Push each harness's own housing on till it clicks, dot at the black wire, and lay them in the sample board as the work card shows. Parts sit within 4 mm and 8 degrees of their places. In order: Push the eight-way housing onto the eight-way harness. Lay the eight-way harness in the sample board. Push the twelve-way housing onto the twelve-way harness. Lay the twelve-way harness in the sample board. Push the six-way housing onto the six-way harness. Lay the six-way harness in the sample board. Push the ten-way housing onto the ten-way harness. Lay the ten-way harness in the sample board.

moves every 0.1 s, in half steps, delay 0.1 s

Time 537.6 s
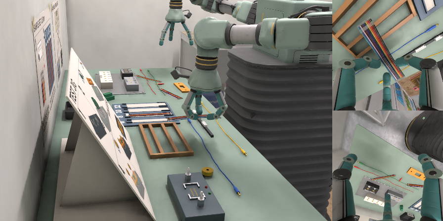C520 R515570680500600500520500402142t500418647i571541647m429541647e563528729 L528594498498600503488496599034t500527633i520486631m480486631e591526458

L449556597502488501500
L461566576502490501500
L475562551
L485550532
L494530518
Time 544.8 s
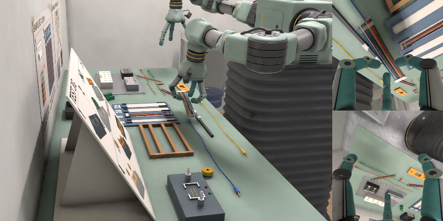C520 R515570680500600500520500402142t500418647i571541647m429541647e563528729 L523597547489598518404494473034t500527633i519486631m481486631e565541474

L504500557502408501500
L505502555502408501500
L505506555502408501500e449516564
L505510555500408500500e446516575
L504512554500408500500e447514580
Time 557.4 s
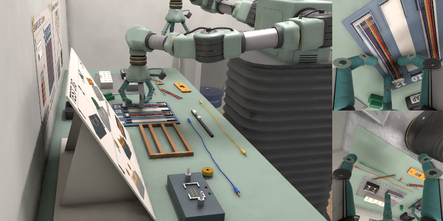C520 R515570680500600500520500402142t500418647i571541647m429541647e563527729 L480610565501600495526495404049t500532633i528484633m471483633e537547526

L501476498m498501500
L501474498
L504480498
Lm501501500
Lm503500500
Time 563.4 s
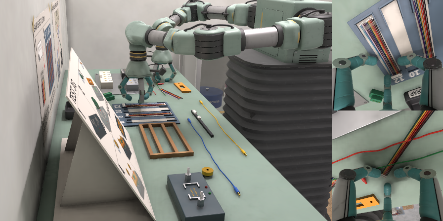C520 R501612654500600499559501581033t500475632i521512632m479512632e539537712 L480606565501600495526495404049t500532633i528484633m472483634e537545526

R501498506502490501500
R500498513500480503500
R500498520499472502500
R497498523499470502500m500501501
R497498523500470500500
R497498520500472500500i500501501
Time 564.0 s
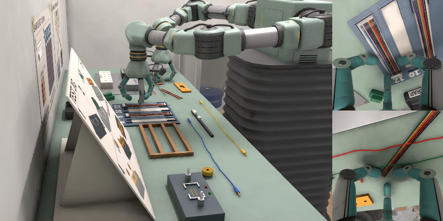C520 R500612656499600499549501587032t500475633i521512632m479511632e540536713 L480606565501600495526495404049t500532633i528484633m472483634e537545526

R498498516500480500500
hold
hold
Rt500504500i497498501m504499501
Rt500510500i496497500m509496500
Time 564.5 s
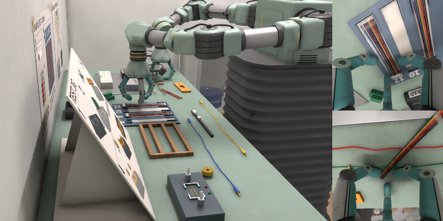C520 R499612659499600499537501593032t500475633i520512632m479512632e541536714 L480606565501600495526495404049t500532633i528484633m472483634e537545526

Rt500505500i496497500m504498500
R502500497t500503500i496497500m504497500
Rt500503500i496498500m503498500
Rt500501500i496498500
Rt500500498i498499498m502498498
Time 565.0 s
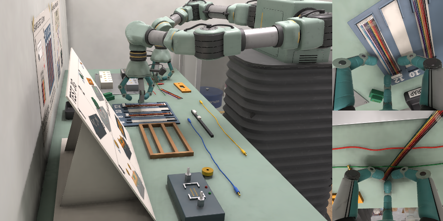C520 R499612659499600499537501593018t500483633i515509633m486509633e542536714 L480606565501600495526495404049t500532633i528484633m472483634e537545526

Rt500502498i497497497m503497497
Rt500502498
Rt500504499i498497499m503497499
Rm503496498
Ri499497499
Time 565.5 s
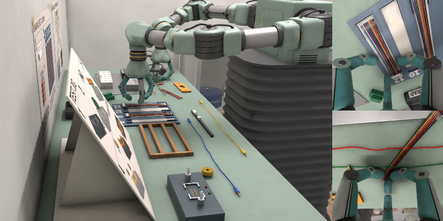C520 R499612659499600499537502593016t500482632i513508632m487509632e541536714 L480606565501600495526495404049t500532633i528484633m472483634e537545526

hold
hold
R510496497
R516496492
R523496490
R523496490t500503499i501497500m501496499
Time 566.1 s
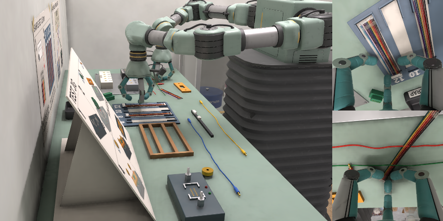C520 R501612659499600499537502593016t500482633i513508632m487508632e542536715 L480606565501600495526495404049t500532633i528484633m472483634e537545526

R519496492
Rt500503498m500497499
hold
hold
hold
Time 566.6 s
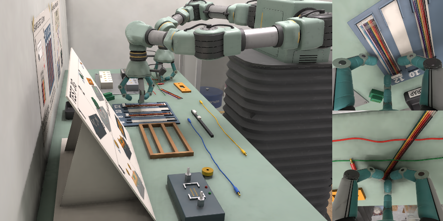C520 R503612658499600499537502593016t500482633i513508632m487508632e542536715 L480606565501600495526495404049t500532633i528484633m472483634e537545526

R514498501500494500500
R526498505500490500500m501497499
R544496509500482500500e516494515
R554496512500478500500t500504498e523494523
R563496514500474500500e529496525
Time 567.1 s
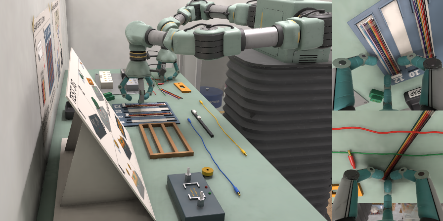C520 R507612659499600499532502595016t500482633i513508632m488508632e544536717 L480606565501600495526495404049t500532633i528484633m472483634e537545526

R564498515500472500500e532500528
R562498515500474500500t500504497m501496498e530500526
R557498515500476500500
R547496509500480500500
R535496507500486500500t500503498m501497499
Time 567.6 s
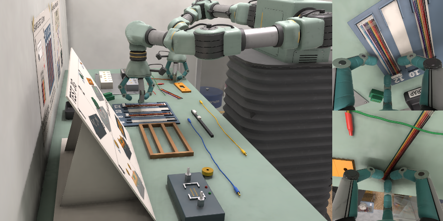C520 R519612662499600498514502599016t500482633i513508632m488508632e551535722 L480606565501600495526495404049t500532633i528484633m472483634e537545526

R523496503501492498500t500501500i500499500m500499500
R512498501t500499500i501501500m499501500
Rt500498500i502501500m498501500
Rt500496500i503502500m496502500
Rt500495500i507504500m493504500
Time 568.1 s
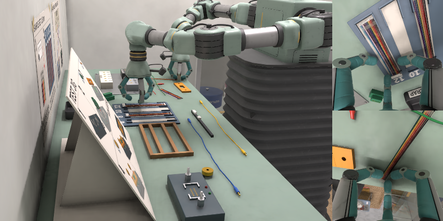C520 R522612663500600499509501600019t500480633i514508632m486508632e553535724 L480606565501600495526495404049t500532633i528484633m472483634e537545526

hold
Rm495502501
Ri502501501
hold
R501496498
R498490499
R496486499
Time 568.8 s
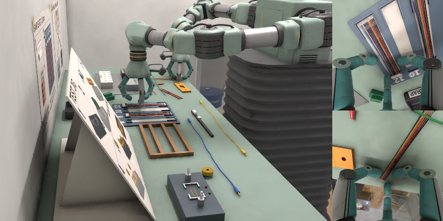C520 R522612663500600499510501600032t500476633i521512633m479512633e553535724 L480606565501600495526495404049t500532633i528484633m472483634e537545526

R482482501
R470482502
R468484502
R473488502
R484492500
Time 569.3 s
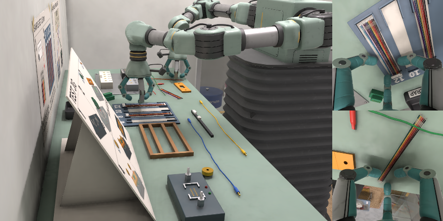C520 R518610663500600499510501600032t500476633i521512633m479512633e552534723 L480606565501600495526495404049t500532633i528484633m472483634e537545526

hold
hold
hold
R496502499499498502500
R493508499
R493512499499498502500
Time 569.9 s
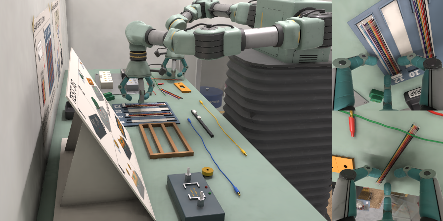C520 R515609663500600498509502600032t500476633i521512633m479512633e551534722 L480606565501600495526495404049t500532633i528484633m472483634e537545526

R496512499
R498510499
R500508497499500502500
hold
hold
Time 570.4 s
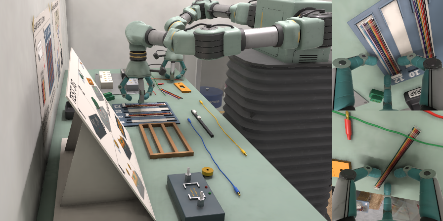C520 R514612663499600498508502600032t500476633i521512633m479512633e551535722 L480606565501600495526495404049t500532633i528484633m472483634e537545526

hold
Rt500505500i496498500m504498500
Rt500506500i495497500m505498500
Rt500505500
Rt500504500i496497500m504498500
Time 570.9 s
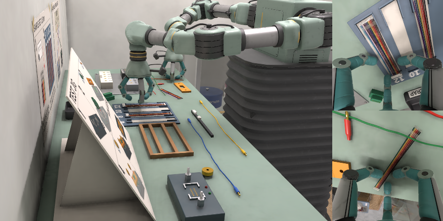C520 R514612663499600498509503600024t500481633i517510633m483510632e551535722 L480606565501600495526495404049t500532633i528484633m472483634e537545526

Rt500503500i496497500m504497500
Rt500504500i496498500m504498500
Rt500500499i498499499m501499499
R503500500t500502497i497497497m503497497
hold
Rt500504498i497497498m503497498
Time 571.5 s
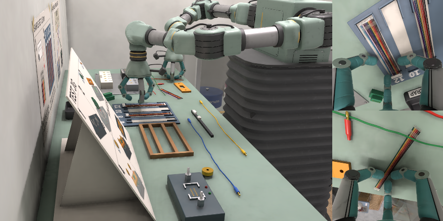C520 R514612663499600497509503600017t500482633i513509632m487509632e551535722 L480606565501600495526495404049t500532633i528484633m472483634e537545526

hold
Ri498497499
Ri499496499m501497499
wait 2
R501494498 L504484495
R501492498 L509468492
R512492497i500496499m500496499 L520444478502500501500
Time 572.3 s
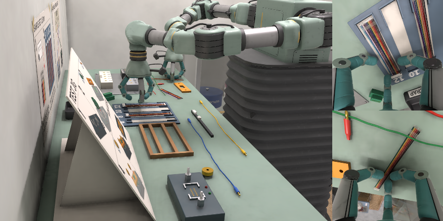C520 R514612663499600497509503600015t500482633i512508632m488508631e551535722 L480605565501600495526495404049t500532633i528484633m472483634e537545526

R529490495 L535428462
R552476492500496500500 L556428435
R564454487498494499500 L576434413
R549424473498492499500 L592450397503500500500e552488366
R526402451497490498500i498498498m502498498 L599460387
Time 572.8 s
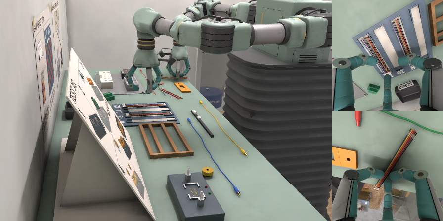C520 R522606662499600497506503600015t500482633i512507632m488508631e554533725 L491592552500600496526496404049t500532633i528484633m472483634e542537506

R500408419497488498500 L602470384
R487430388497488498500 L602476384
R478458366497488498500 L602478384501500498500
R477476355497488498500 L602476384
R476488349497488498500e389486369 L603474385503500500500
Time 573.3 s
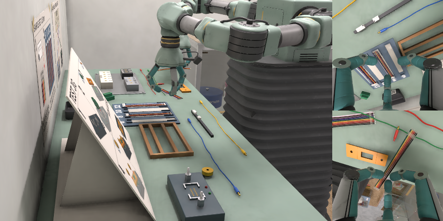C520 R520594641501600495498505600013t500482633i511508631m489508630e539527711 L510587530500600497526497403049t500532633i528484633m472483634e559536480

R476494349497488498500 L604474384
R475496348497490498500 L604476384
R475498348497490498500 L603476385
R475498348496488499500 L602476387501500498500
R475498348496488499500 L602476387
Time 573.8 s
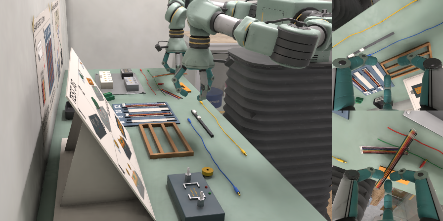C520 R515593614504600494491506599013t500482633i511508631m489508630e524526690 L529583509500600498526498403049t500532633i528484633m472483634e577535465

R475498351496488499500 L602474387503500500500
R475498351496488499500 L601476388
R478498360496490499500 L594478396
R479498374496490499500 L586480407
R484500404 L567482428
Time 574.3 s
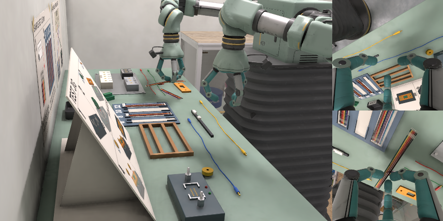C520 R510593584506600492484509598013t500482633i511508631m489508630e515527661 L548579487499600500526500403049t500532633i528484633m472483634e605533453

R488500432497494500500 L548486449500500500500
R493500461 L528490471
hold
hold
hold
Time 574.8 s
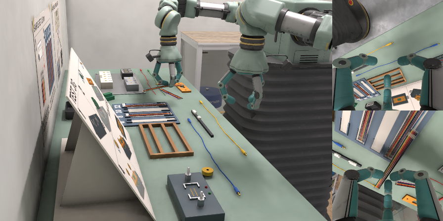C520 R508594573506599491481510598013t500482633i511508631m489508630e514527648 L555577479499600500526500403049t500532633i528484633m472483634e619532451

hold
hold
hold
R502498504 L502496504
R502498507 L502496507
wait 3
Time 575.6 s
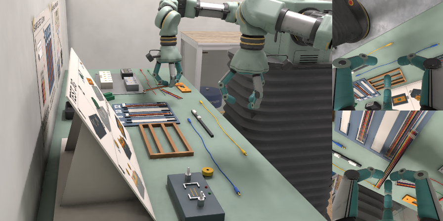C520 R508594573506599491481510598013t500482633i511508631m489508630e514527648 L556577479499600500526500403049t500532633i528484633m472483634e619532451

hold
B500501500
B500508500
B500520500
B500533500
B500544500
